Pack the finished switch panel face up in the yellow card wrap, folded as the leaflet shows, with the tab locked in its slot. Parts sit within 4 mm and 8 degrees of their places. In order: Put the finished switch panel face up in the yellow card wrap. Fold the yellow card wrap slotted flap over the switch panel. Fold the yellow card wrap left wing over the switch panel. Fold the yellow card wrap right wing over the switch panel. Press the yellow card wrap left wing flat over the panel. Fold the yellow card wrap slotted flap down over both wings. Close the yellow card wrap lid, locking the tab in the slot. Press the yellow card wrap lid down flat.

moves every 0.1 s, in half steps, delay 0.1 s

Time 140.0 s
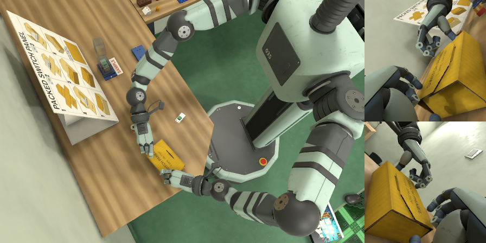C568 R484725309512587452520451415029t513511590i513568592m505536563r491534555e508660394 L501728288453587513584549477029t513488590i513431589m505463563r492466556e570641255

R504500498 L502516502i500502503
R506498494 L502518502i500502504
R508498494 L502520502
R506500496 Li500503504
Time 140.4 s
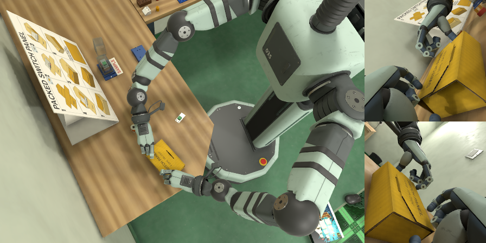C568 R485725308512587452520450415029t513511590i513568592m505536563r491534555e508660393 L501728288452587513584550477029t513488590i513431590m505463563r492466556e570642255

R504500496 Li500503504
R504500496
R504500496 Li500504504
hold
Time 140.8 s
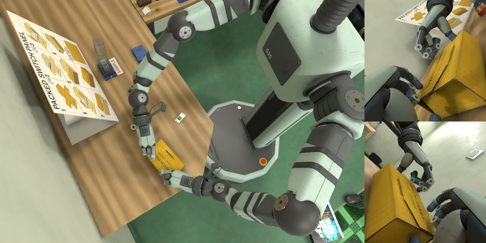C568 R486725307512587452519451415029t513511590i513568592m505536563r491534555e508659393 L501727288452586513583550477029t513488590i513431590m505463563r492466556e570642255

R502500498
hold
Li500504504
hold
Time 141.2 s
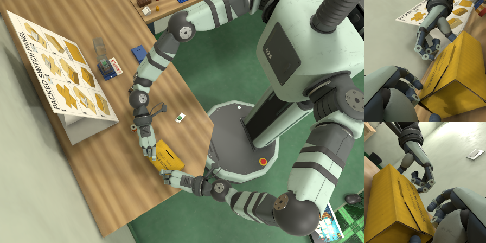C568 R487725306512587452520451415029t513511590i513568592m505536563r491534555e508659392 L500727288451586513583550477028t513488590i513432591m505463563r492466556e570642255

hold
R498500504
R494500508
R492500510500502500500 L504522502
R490500512
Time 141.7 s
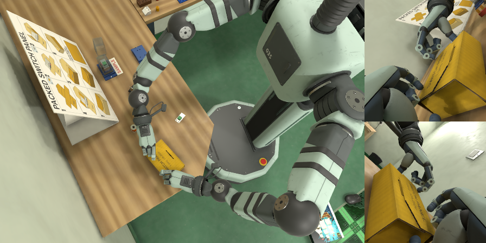C568 R486725307511587452519450415029t513511590i513568592m505536563r491534555e508659393 L500727288451586513583550477028t513488590i513432592m505463563r492466556e570642255

R487500516
R487500516
R492500512
hold
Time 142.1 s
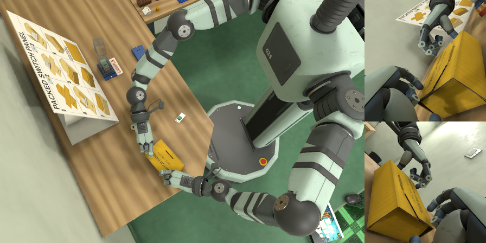C568 R484725310511587452519451415029t513511590i513568592m505536563r491534555e508660394 L500727288451586513583550477028t513488590i513431592m505463563r492466556e570642255

hold
Li500505502
hold
hold
R498500500
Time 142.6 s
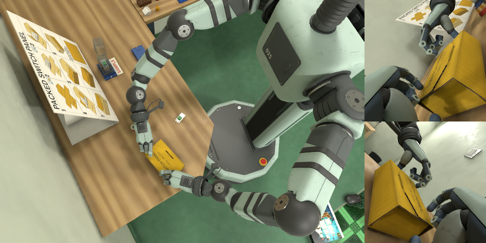C568 R484725310511587452519451415029t513511590i513568592m505536563r491534555e508660395 L500727288451586513583550477028t513488590i513432592m505463563r492466556e570642255

R496500498 L506522504
hold
hold
hold
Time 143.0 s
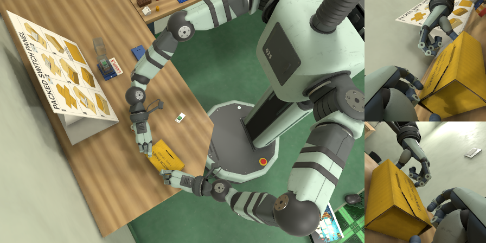C568 R483725309511587452519451415029t513511590i513568592m505536563r491534555e508661394 L501727288451586513583550477028t513488590i513432592m505463563r492466556e570642255

R500494506 L502516502498500494500i500506502
R498486508 L502508502498500496500
R494474510 L502504502
R495468514 L504500502
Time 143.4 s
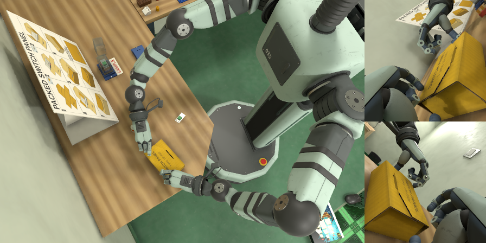C568 R483724310511587452519451415029t513511590i513568592m505536563r491534555e507659395 L500727288451586513583550477027t513488590i513434592m505463563r492466556e570642255

R497464516502500502500 L504496500i500503500
R497464514504500502500 L502492500i500501499
R497464514504500502500 L502484502
R499464514506500500500 L504472502i500497499
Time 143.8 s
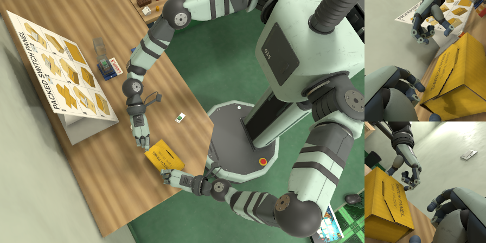C568 R481715313510588454519453414029t513511590i513568592m505536563r491534555e505647397 L500725288453587513584549477026t513488590i513436592m505463563r492466556e571638255

R497464514508500500500 L506454502i500497499
R497466514508498502500 L510436502500502496500i500497499
R497466514508498502500 L520432499498502492500
R497466514508500502500 L532436495496504488500
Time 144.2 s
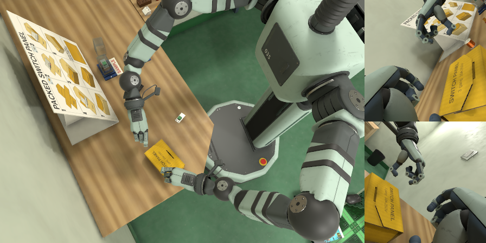C568 R480708316509591459520458412029t513511590i513568592m505536563r491534555e505637398 L503713288456589512585546476028t513488590i513433591m505463563r492466556e576626254

R497468514506500500500 L536444495497504486500
R500472512506500500500 L532452495496504488500
R500480510 L524464497496504490500
R500486506502500502500 L516476499498502492500
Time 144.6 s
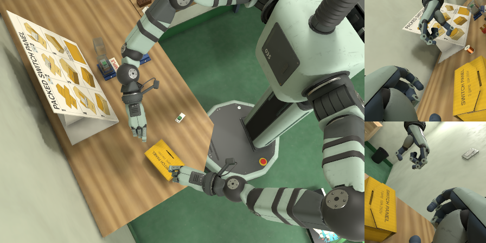C568 R480702318509593463520462410029t513511590i513568592m505536563r491534555e506630398 L510703286464593511588538472028t513488590i513433591m505463563r492466556e583612256

L510488500
hold
R502498502
hold
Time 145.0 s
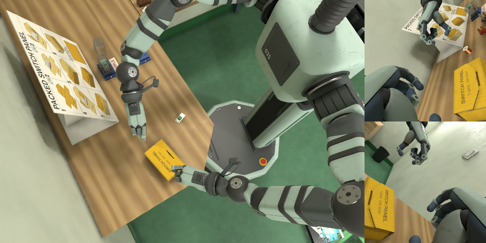C568 R479702318508593464521463410029t513511590i513568592m505536563r491534555e506629398 L511702285466593511589536472028t513488590i513433591m505463563r492466556e585610256

hold
hold
R504498504
hold
R504498504
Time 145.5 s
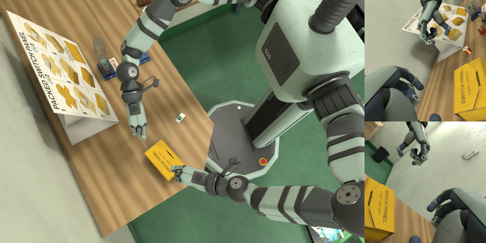C568 R479702318508593464521463410029t513511590i513568592m505536563r491534555e506629398 L511702285466593511589536472028t513488590i513433591m505463563r492466556e585610256

hold
hold
hold
R500494506t500497502i500503502 L504492502t500504502i499496502
R500488510t501493506i500507506 L506488500t500507506i499493506
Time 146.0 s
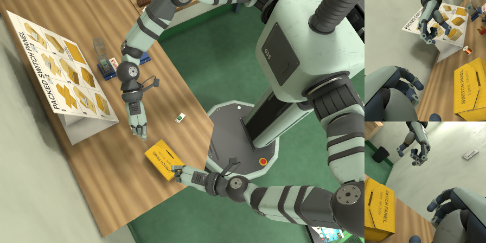C568 R479701319508593464521463410029t513511591i513568592m505536563r491534555e506628399 L511701285466593511589536472029t513489591i513432592m505463563r492466556e585609256

R500484510t500490510i500510510 L508486500t500510510i500492509e514494499
R502484510t500489511i500511511 L508484500t500511511i500489511
R502486510t500489508i500510507 L510484500t501511509i500491509
R500486508t502490504i500507503 L508486500t502509504i500490503
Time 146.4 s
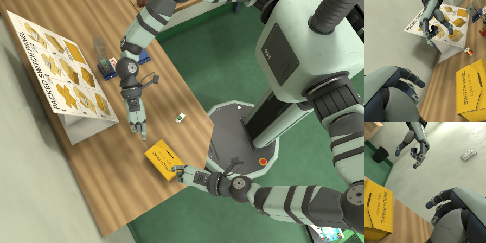C568 R479699320508593464521463410047t513499602i512581603m505536563r491534555e506626400 L513699285466593511589536472046t513500602i512420603m505463563r492466556e588608256

R500486508t500493501i500506500 L506486500t500508500i501493500
R500484510t499495499 L508486500
R500484510 L510484500
R502486510 L510484500
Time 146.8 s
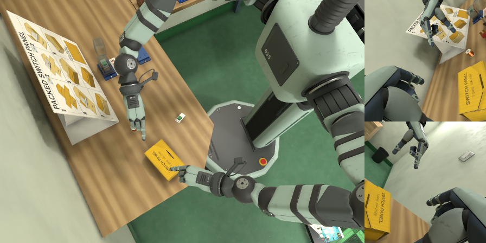C568 R478695322508593464521463410060t513490603i512589604m505536563r491534555e506624401 L515695284466593511589536472060t513510603i513411604m505463563r492466556e591605257

R500486510 L508486500
R500486510 L508486500
R500486510 L506486500
R500486508 L508488500
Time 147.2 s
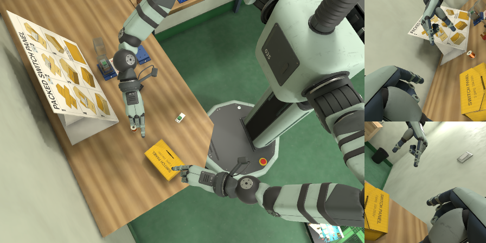C568 R478693323508593464521463410061t513489603i512589604m505536563r491534555e507622402 L516693284466593511589536472060t513510603i513411604m505463563r492466556e593603258

R500490506 L506490500
R502496504
hold
hold
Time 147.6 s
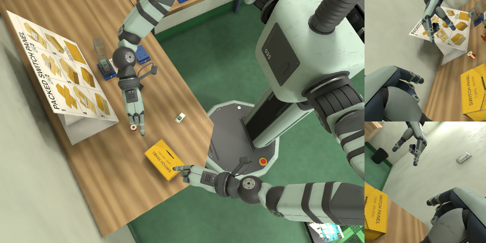C568 R478692324508593464521463410061t513489603i512589604m505536563r491534555e507621403 L517692284466593511589536472060t513510603i513411604m505463563r492466556e595602258

hold
hold
hold
hold
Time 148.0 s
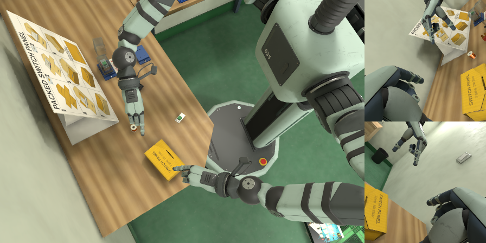C568 R478692324508593464521463410061t513489603i512589604m505536563r491534555e507621403 L516692284466593511589536472060t513510603i513411604m505463563r492466556e595602258

hold
hold
hold
hold
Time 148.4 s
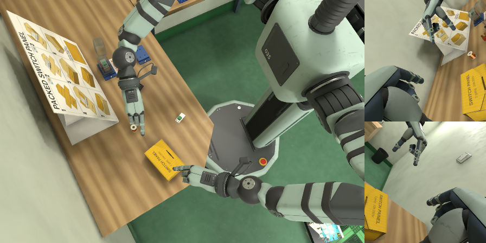C568 R478692324508593464521463410061t513489603i512589604m505536563r491534555e507621403 L516692284466593511589536472060t513510603i513411604m505463563r492466556e595602258

done
